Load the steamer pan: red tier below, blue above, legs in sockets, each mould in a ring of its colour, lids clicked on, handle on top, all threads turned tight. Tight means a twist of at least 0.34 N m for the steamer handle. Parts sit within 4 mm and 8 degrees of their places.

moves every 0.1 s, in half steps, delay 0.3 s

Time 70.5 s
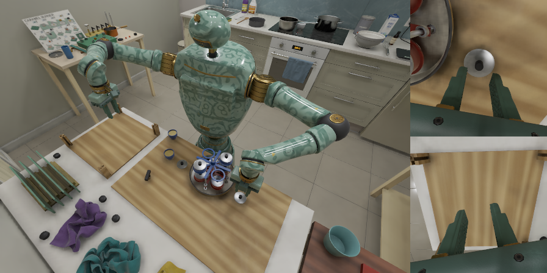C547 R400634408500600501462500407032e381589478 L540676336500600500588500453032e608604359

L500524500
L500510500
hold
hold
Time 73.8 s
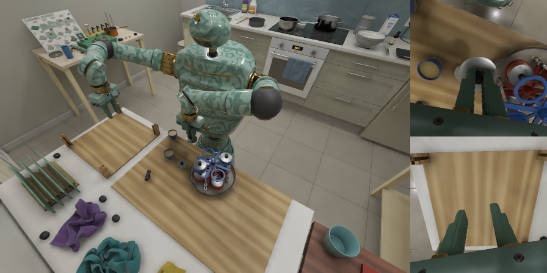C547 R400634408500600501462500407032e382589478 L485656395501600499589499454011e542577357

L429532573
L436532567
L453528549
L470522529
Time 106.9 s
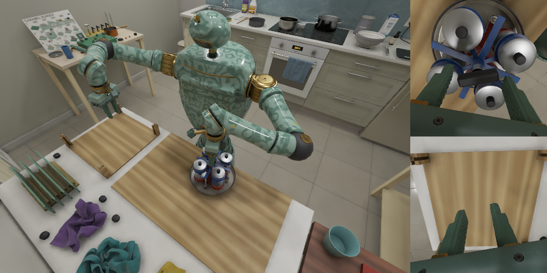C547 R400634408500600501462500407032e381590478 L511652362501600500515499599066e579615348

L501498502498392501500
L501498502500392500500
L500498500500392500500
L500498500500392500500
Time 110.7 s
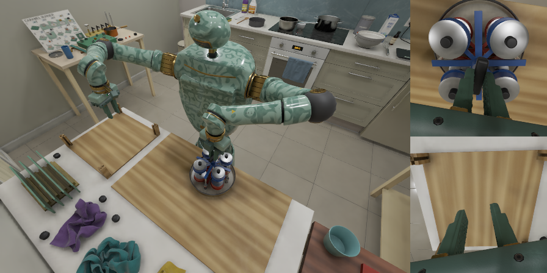C547 R400634408500600501462500407032e381590478 L511651362501600501570500428014e581579354

L501500502500536500500
L501500502500536500500
L501500502500542500500
L501500502500566500500
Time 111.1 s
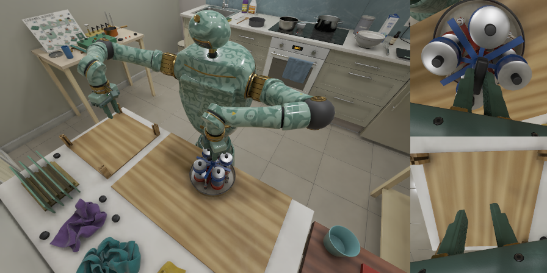C547 R400634408500600501462500407032e381590478 L511651362501600501530501405014e582583353

L501500502500594500500
L503500501500606500500
L503500501500608500500
L501500502500608500500
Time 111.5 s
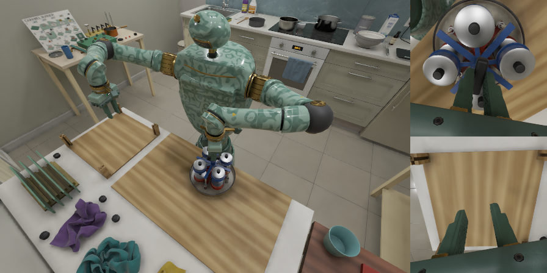C547 R400634408500600501462500407032e381590478 L511651362501600501492501400014e582587351

L501500502500604500500
L501500502500578500500
L501500502500550500500
L503500501500538500500
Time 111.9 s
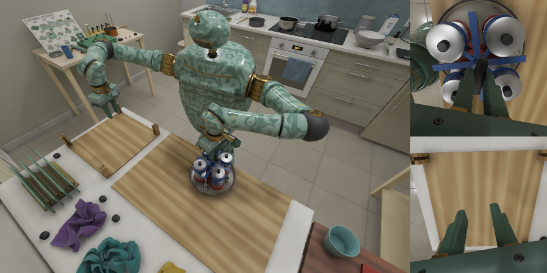C547 R400634408500600501462500407032e381590478 L511651362501600501422501438014e582594350

L503500501500536500500
L501500502500536500500
L501500502500542500500
L501500502500568500500
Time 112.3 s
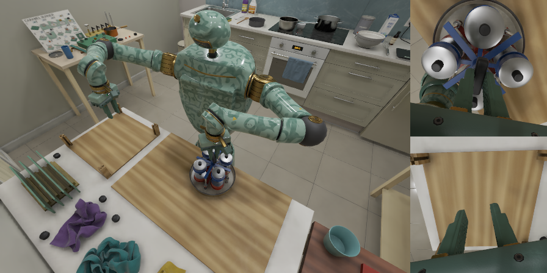C547 R400634408500600501462500407032e381590478 L511651362501600500402501480014e582598349

L501500502500588500500
L501500502500574500500
L501500502500550500500
L501500502500538500500
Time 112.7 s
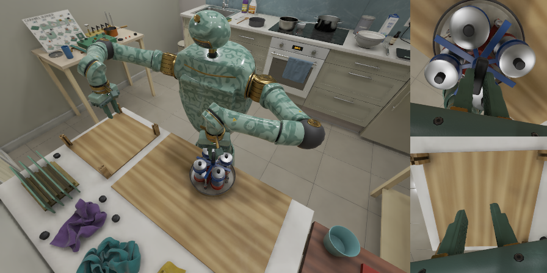C547 R400634408500600501462500407032e381590478 L511651362501600500402501519014e582601348

L501500502500536500500
L501500502500536500500
L501500502500540500500
L501500502502566499500
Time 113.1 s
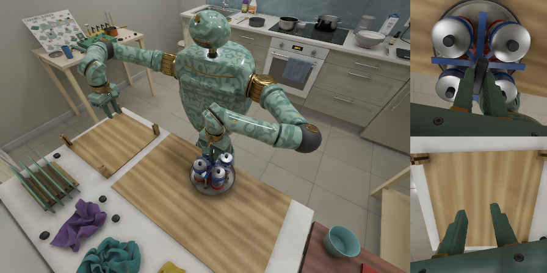C547 R400634408500600501462500407032e381590478 L511651362500600500420500560014e581605348

L501500502502594499500
L501500502502608499500
L501500502502610499500
L501500502502610499500
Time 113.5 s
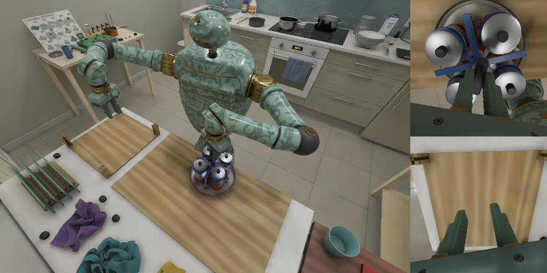C547 R400634408500600501462500407032e381590478 L511651362500600500447500585014e581609348

L501500502502608499500
L501500502501608497500
L502500504501608497500
L502500504501608497500
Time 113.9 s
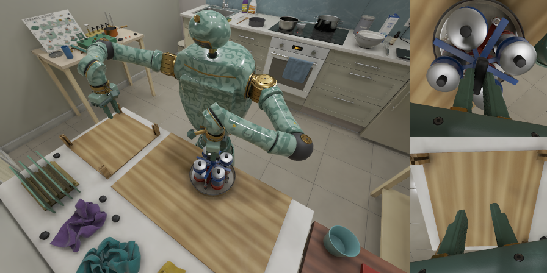C547 R400634408500600501462500407032e381590478 L511651362500600500528500596014e579616348

L502500504501602497500
L501500502500562500500
L501500502500522500500
hold
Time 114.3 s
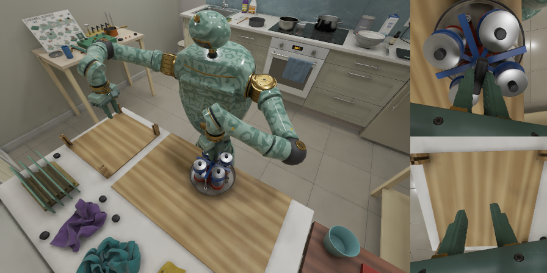C547 R400635408500600501462500407032e381590478 L511651362500600500590500544014e576623348

hold
L501500502500498500540
L501500502500498500540
L501500502500500500540
